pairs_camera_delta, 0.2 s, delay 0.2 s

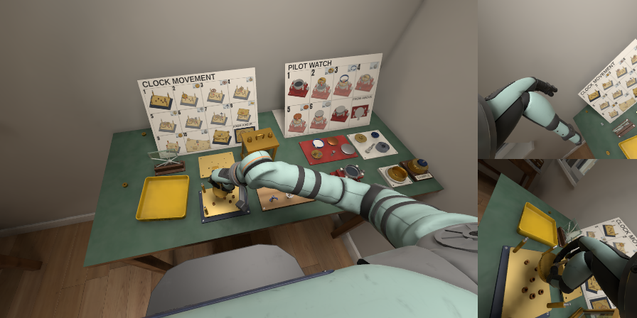R -56 91 604, -6 55 83, -88 -42 22, 0, tips 15 29 90, 17 46 92, 6 37 53. L -300 -282 306, 0 58 81, 21 80 -57, 81, tips 13 10 103, 18 -89 104, 3 -90 105. Base. Head -12 53. Camera 652, 0 -58 -81

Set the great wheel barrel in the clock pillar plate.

R: position x=-29 y=+27 z=+17 rotation rx=+0.0 ry=-0.2 rz=+0.1 grip=-1 thumb thumb_x=+1 thumb_y=+6 thumb_z=-3 index index_x=+0 index_y=-6 index_z=-4 middle middle_x=+0 middle_y=+0 middle_z=+0 | L: position x=+0 y=+0 z=+0 | base forward=+0 left=+0 turn_left=+0.0
